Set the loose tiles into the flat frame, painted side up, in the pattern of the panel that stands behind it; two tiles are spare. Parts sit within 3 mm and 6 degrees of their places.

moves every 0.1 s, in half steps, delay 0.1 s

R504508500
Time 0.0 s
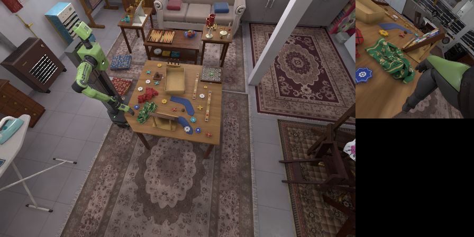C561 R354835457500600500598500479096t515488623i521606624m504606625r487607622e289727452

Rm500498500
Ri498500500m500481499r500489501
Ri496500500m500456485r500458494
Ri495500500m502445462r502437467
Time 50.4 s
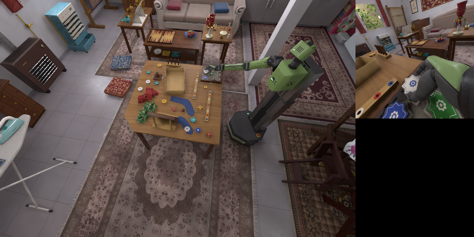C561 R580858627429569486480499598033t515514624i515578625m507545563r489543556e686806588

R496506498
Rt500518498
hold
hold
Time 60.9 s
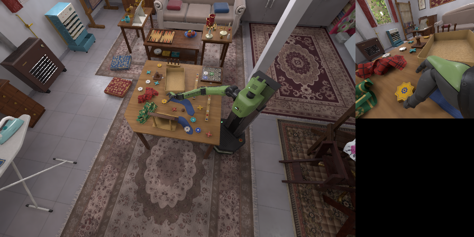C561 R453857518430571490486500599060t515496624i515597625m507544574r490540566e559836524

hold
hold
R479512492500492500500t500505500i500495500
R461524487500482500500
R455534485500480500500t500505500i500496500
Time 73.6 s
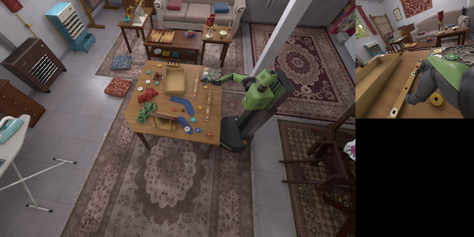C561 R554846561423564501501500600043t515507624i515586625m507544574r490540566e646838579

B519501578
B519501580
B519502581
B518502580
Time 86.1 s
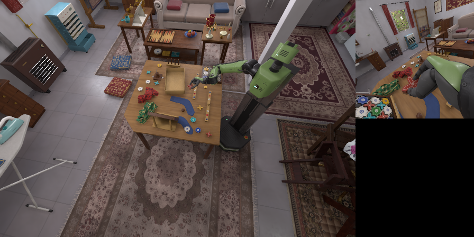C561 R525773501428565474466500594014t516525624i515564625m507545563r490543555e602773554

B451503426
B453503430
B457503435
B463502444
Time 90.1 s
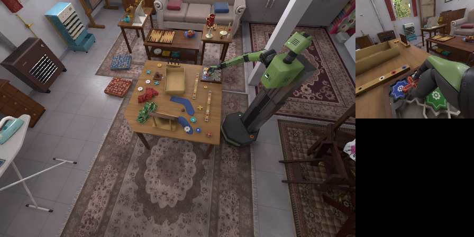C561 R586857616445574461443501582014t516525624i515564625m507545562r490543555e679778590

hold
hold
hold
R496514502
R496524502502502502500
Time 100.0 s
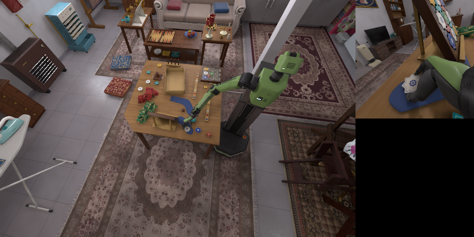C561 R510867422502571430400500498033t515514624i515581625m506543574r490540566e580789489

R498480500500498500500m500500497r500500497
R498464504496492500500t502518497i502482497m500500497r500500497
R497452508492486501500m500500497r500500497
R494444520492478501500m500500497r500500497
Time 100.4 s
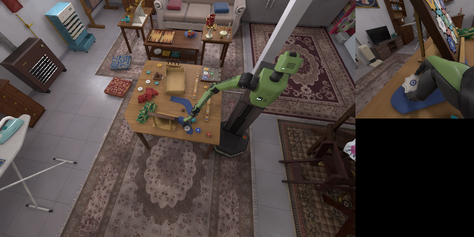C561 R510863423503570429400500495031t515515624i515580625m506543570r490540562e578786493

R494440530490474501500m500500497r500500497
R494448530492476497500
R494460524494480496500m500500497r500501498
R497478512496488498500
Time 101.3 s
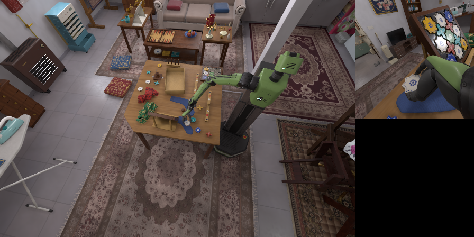C561 R510847430520565426404500474032t515515624i516580625m506545563r490542556e569771502

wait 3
B498500497
R496504498 B491500491
B480500481
B469501471
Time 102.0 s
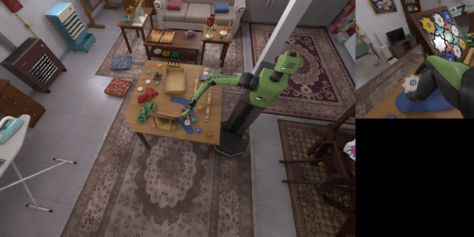C561 R510847434519565426403500476032t515515624i516580625m506545563r489543556e572771509

R499502508 B460501461
R500504506 B451502454
B444502447
R498504500 B439503441
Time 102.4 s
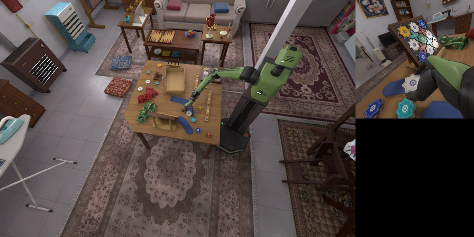C561 R517847465511565425401500486032t515515624i516580625m506545563r489543556e585771529

B436504437
B433504435
B432504436
R498504498 B433504436
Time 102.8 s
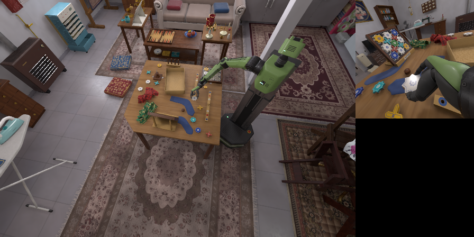C561 R540847523495565424400500507032t515515624i516580625m506545563r489543556e625771576

B436504437
B440503442
B446503449
B453502455
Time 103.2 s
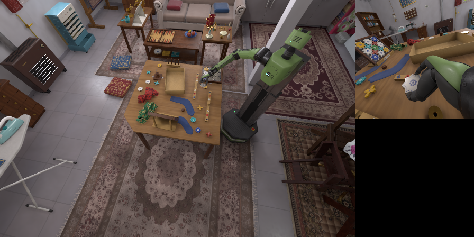C561 R569847568481564426403500525032t515515624i516580625m506545563r489543556e661771604

B462502464
R494506496 B472501473
R492506495 B482501483
R490506493 B492501493
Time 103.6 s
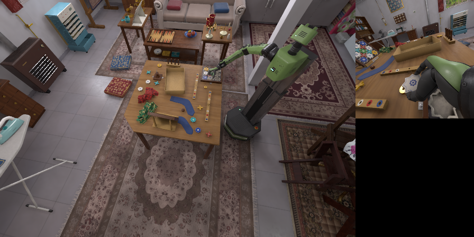C561 R590846591473564428406500535032t515515624i516580625m506545563r489543556e681771615

hold
hold
hold
hold
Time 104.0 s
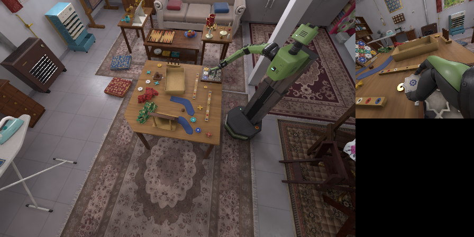C561 R590847591473565429406500535032t515515624i516580625m506545563r489543556e681771615

hold
hold
hold
B500500500
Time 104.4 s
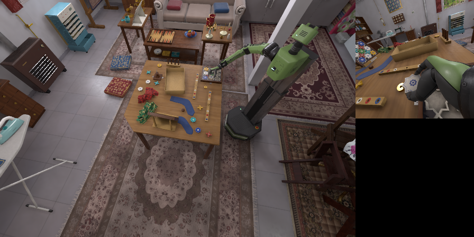C561 R591847591473565429406500535032t515515624i516580625m506545563r489543556e681771615

R496496500e498488502
R498482500e498474502
R498470500e498462502
R498472500e498464502
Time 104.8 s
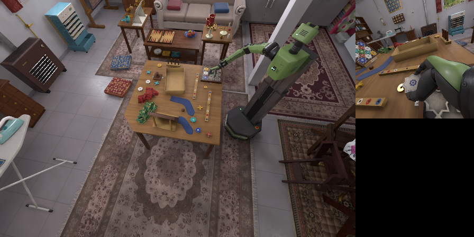C561 R591843591473565429406500535032t515515624i516580625m506545563r489543556e681767615

R498486500e498478502
hold
hold
Rt503518497
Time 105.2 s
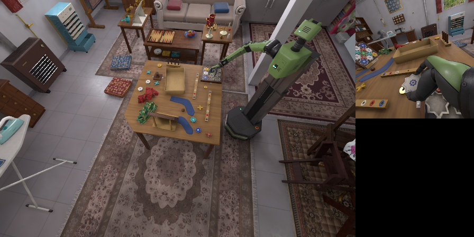C561 R591840591473565429406500535032t515515624i516580625m506545563r489543556e682764615

hold
hold
R499514508502504498500
R504528520502508496500
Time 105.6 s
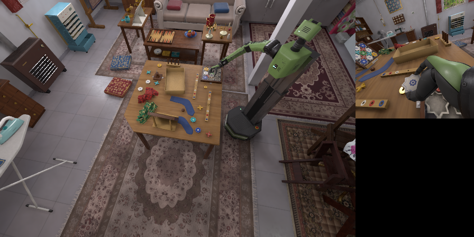C561 R591840591473565429407500536032t516515624i516580625m506545563r489543556e682764615

R511544537504514496500
R516556549506518494500
R516558547507520492500
R511554535506518494500
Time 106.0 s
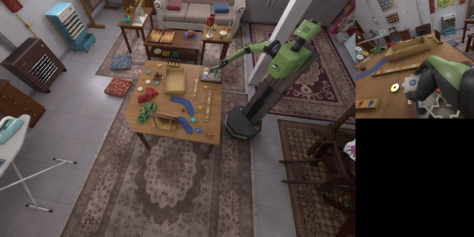C561 R593848598469568433410502544032t516515624i516580625m506545563r489543556e683768613

R506544521506514496500
R501536510504510496500
R498524506504506498500
hold
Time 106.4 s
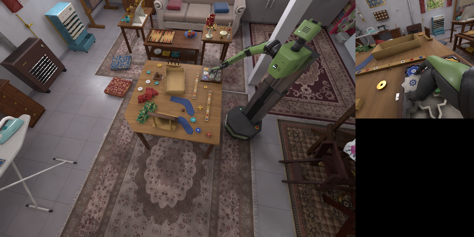C561 R596857604464571440416503554032t516515624i516580625m506545563r489543556e684774608

hold
hold
hold
R496514500502500502500t501518497i501483498
R496526500504500504500
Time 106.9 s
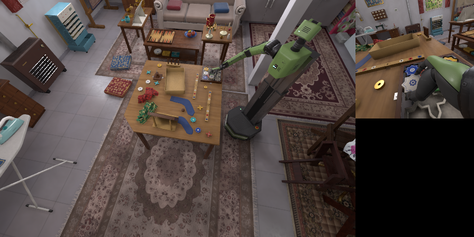C561 R596858604463572441416502554032t516515624i516580625m506545563r489543556e684775607

R498526500504500504500
R498518500
R498512502
hold
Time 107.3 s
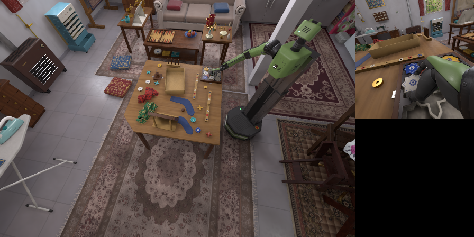C561 R596861604462572442416499554032t517516624i515580625m506545563r489543556e683778604

Rt499517497
hold
Rt498513498i501486498
R496506502t499504500i500495500
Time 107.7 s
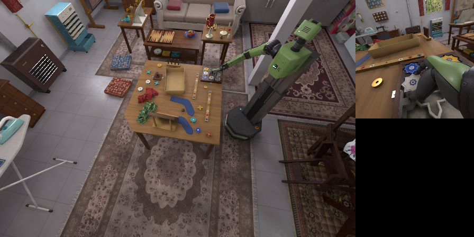C561 R596861604462572442416499554032t517516624i515581625m506545563r489543556e683778604

R496504502t500499500i500501500
Rt500497500i500502500
R496504502t500497500i500503500
R494498502t500496500i500505500
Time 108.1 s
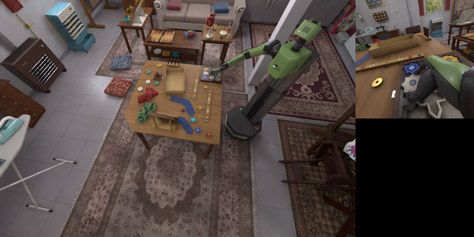C561 R596861604462572442416499554035t517513624i515582625m506545563r489543556e683778604

R496488504498498498500t499493500i500507500m500499505r500498504
R505472516494492500500t498495500m500498507r501497506
R515460533492484503500i500501500m500499508r501497507
R524460548490482505500i500499500m500500506r501499506
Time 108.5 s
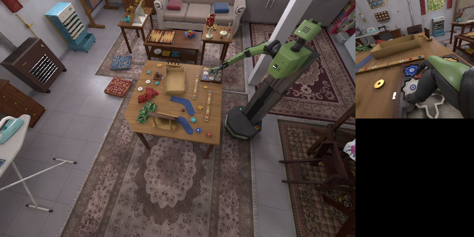C561 R598855607465570438413501549044t516507624i515588626m506543569r490540561e684773609

R530466554490484505500i500498500m500500505r500501504
R530472552492486505500
R525478546494490504500
R514488529496494502500r500500501
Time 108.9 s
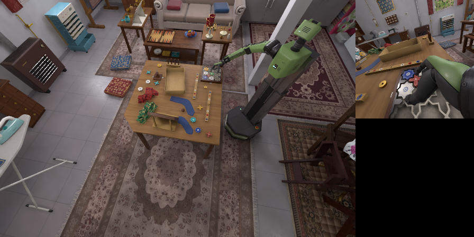C561 R604848617469565431409500541043t515507624i515586626m506543574r490540565e683769612

hold
hold
hold
B501500502
B503500509
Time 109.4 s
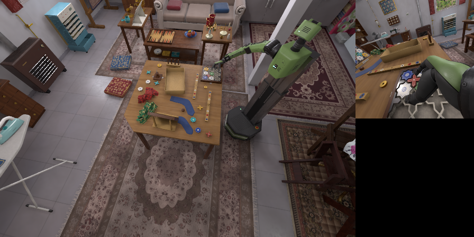C561 R605846619470564430408500540043t515507624i515586626m506543574r490540566e682768613

B506500518
R494506502500500500500 B509500529
R494506500 B512500538
R494506498 B515501546
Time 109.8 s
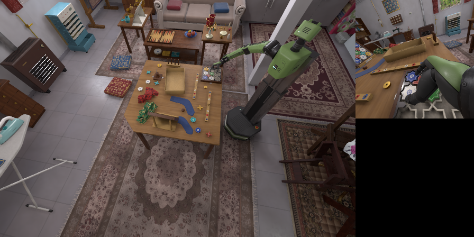C561 R598846611473564428406500535043t515507624i515586626m506543574r490540566e676768609

B518501553
B521501560
R496506500 B523501566
B524502572
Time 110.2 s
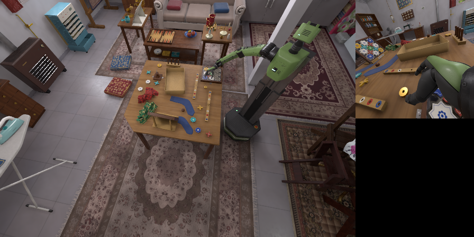C561 R579846585485564425402500520043t515507624i515586626m506543574r490540566e655768595

R496506498 B525502576
B526502578
B527502580
B527502582
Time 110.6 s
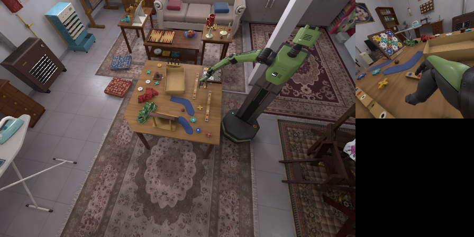C561 R556847536505564424400500494043t515507624i515586626m506543574r490540566e625768562

B527502581
B527502579
B526502576
B524502572
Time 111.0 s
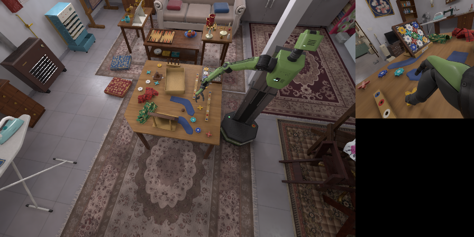C561 R547847492521564426404500473043t515507624i515586626m506543574r490540566e611768537

B522502566
B520502560
R496504502 B517501553
B515501545
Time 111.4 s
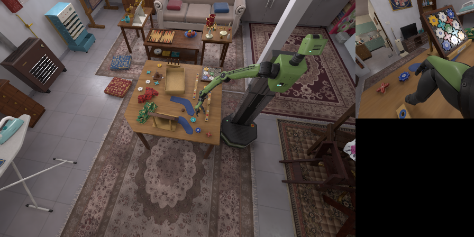C561 R548847446537564433412500452043t515507624i515586626m506543574r490540566e600768501

B512501538
B509501530
R496506502 B506501520
B503501510
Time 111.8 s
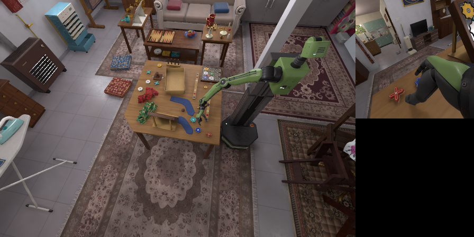C561 R552846426543565437417500444043t515507624i515586626m506543574r490540566e598768489

R496506504
hold
hold
hold
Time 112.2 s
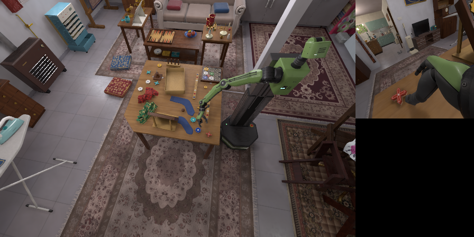C561 R552847424544564437418500443043t515507624i515586626m506543574r490540566e598768486

R511518487502500500500t500498500i500502500 B500500500
R524530476506502502500
R537540467508504505500i500502500
R541542461510504505500
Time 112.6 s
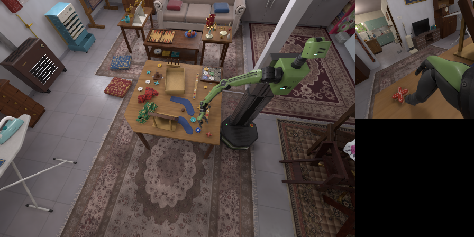C561 R556850420542567439417501444045t515505624i515588626m506543574r490540566e600769488

R533540466508506505500
R520534477506506504500
R507522487
hold
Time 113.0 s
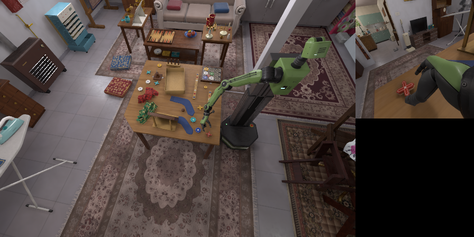C561 R562857415538571440415501447046t515505624i515588626m506543574r490540566e602772488

hold
hold
hold
R506514480500504500500t500504500i500497500
R515524463500510500500t500505500i500496500
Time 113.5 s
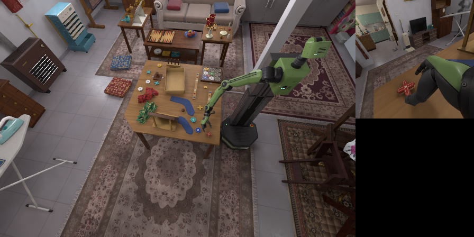C561 R562857415537571440415500447046t515505624i515588626m506543574r490540566e603773488

R517534455500514500500t500505500i500496500
R515540461502514500500t500505500i500496500
R508540475500510500500t500504500i500496500
R503532488500506502500t500504500i500495500
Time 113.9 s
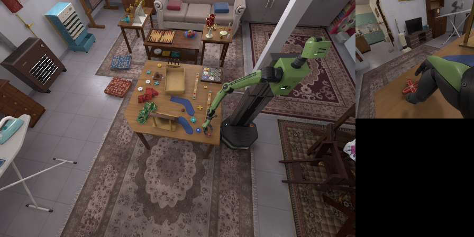C561 R566864406532571437410501456037t515511624i515583626m506543574r490540566e609781482

R500522496t500503500i500495500
R498514498500502500500t500503500i500495500
Rt500503500i500495500
Rt500504500i500495500
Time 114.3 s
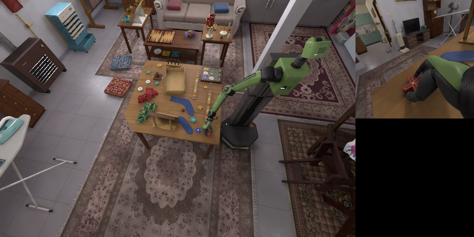C561 R567867405530571436409500458031t515515624i515578626m506543574r490540566e611783480

Rt500504500i500494500
Rt500504500i500494500
Rt500504500i500494500
Rt500504500i500494500
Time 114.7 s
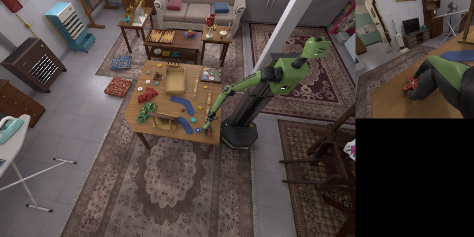C561 R566867405530571436409500458023t515519624i515571626m506543574r490540566e611783480

Rt500504500i500494500
Rt500504500i500494500
Rt499500500i500498499
Rt500506499i501493498m500500499r500500499
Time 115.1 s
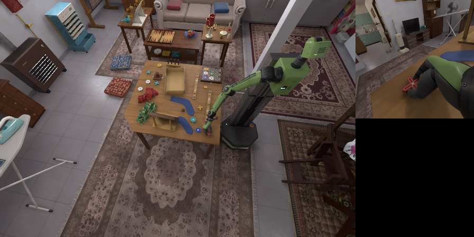C561 R566867405530571436409500458017t515522624i515566626m506543574r490540566e611783480

Rt501513497i502487496m500500497r500500497
Rt502518496i503483495
R498502500m500500497r500500497
R498492498500498498500t501518496i502483495m500500497r500500497
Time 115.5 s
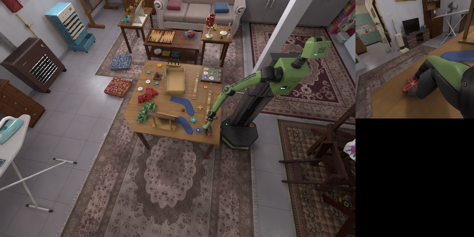C561 R566867405530571436409500458015t515524624i516564625m506543572r490540564e611783480

R498480496t501512498i501489497m500500497
R501464490500494496500t501507498i501493498m500500497r500500497
R506450478498490496500i501493498m500500497
R513440461496490496500t501510498i501491497m500500497r500501497
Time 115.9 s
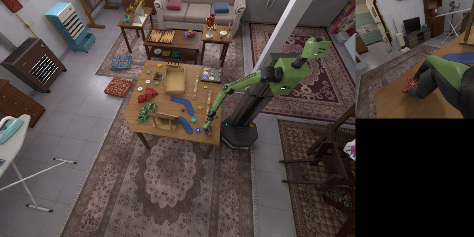C561 R567861404533570437411502455015t515524624i516564625m507544568r490540560e606777485

R522438446494490496500t501512498i501489497m500500497
R527438438492490497500t502514497i502488496m500500497r500501498
R527442436492490499500t501515497i502486496m500501498r500501498
R522450444492492499500t502516496i503484495
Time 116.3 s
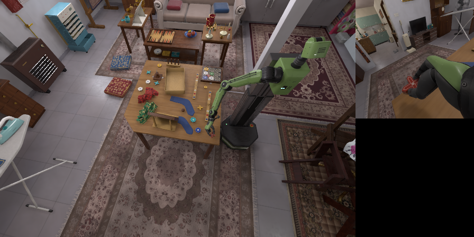C561 R572847393539567437414502449015t515524624i515564625m507544564r490542557e600771486

R517462457494494500500t502517496m500501499r500501499
R508480475i503483495
hold
hold
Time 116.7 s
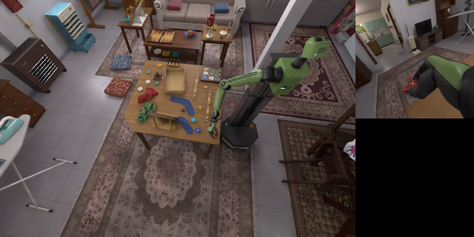C561 R576839386541565436416500446015t515524624i516564625m507545563r490543556e598769486

R498504498
hold
B498500496
B496500489
B493500480
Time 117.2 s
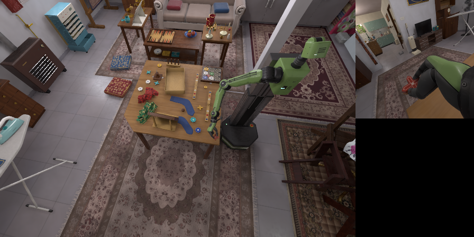C561 R575839386541565436416500446015t515524624i516563626m507545563r490543556e598769486

B489500471
B486500463
Rt502515497i501486496 B484501457
R498504500t502509498i500492497 B481501450
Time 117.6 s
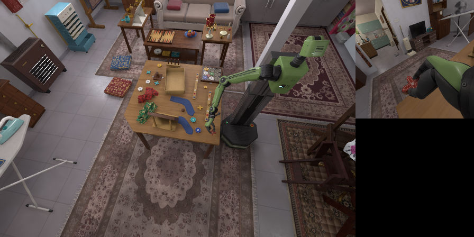C561 R568839405535565432411500454015t515524624i516563626m507545563r490543556e601769505

Rt502507499i500493498 B478501444
B476501439
B475502433
R498502500t500508498m500500501 B473502428
